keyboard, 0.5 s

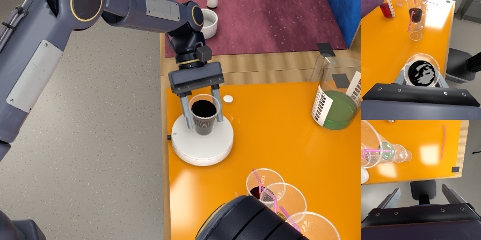R 46 501 90, 0 100 0, 4 0 -100, 110. L 41 716 546, 20 71 -68, -96 0 -29, 57. Camera 1575, -1 79 61, 100 2 0

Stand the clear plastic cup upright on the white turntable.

L> a2 f6 w2 x1
